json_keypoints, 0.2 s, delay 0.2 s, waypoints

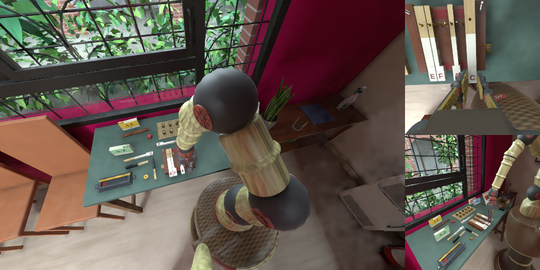R 348 74 70, 0 0 -100, -24 -97 0, 21. Base. Camera 36 159 905, 48 -26 -84, -48 -88 0
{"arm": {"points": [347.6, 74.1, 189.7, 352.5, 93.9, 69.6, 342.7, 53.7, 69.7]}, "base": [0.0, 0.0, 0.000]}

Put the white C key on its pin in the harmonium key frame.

{"arm": {"points": [348.8, 73.7, 179.9, 352.1, 89.5, 59.9, 344.6, 58.7, 59.8]}, "base": [-0.2, -0.5, 0.000]}
